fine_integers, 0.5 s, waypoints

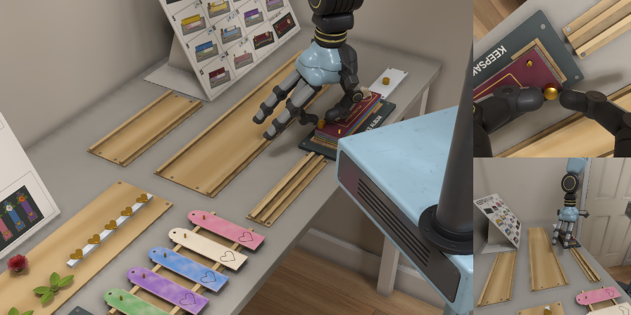R 473 75 53, 0 3 -100, 8 100 3, 16, tips 0 -21 158, 30 124 157, 0 18 161, -30 123 158. Camera -551 719 853, 73 -33 -60, -41 -91 -1
47253,7455,5273,-1298,-31345,-502,1553,0,-2085,15826,3034,12422,15746,0,1799,16063,-3034,12290,15808

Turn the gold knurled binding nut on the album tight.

47060,7292,5253,16270,-26640,-492,1478,0,-1986,15827,3034,12594,15551,0,1783,16051,-3034,12419,15716
